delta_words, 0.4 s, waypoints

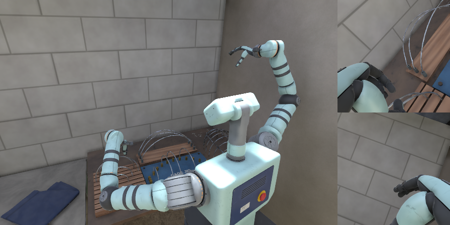R 363 139 1057, -62 70 35, -17 -55 81, 81, tips 13 -10 103, 18 89 104, 3 90 105. L -253 657 907, 12 99 6, 10 5 -99, 7, tips 14 -26 91, 15 -53 92, 5 -37 62. Base. Camera 827, 0 40 92, 100 0 0

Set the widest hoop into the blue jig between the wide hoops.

R right 0 tipaway 0 L left 56 down 8 near 5 ccw 14 open 1t500500500i500500500m500500499 B500500500
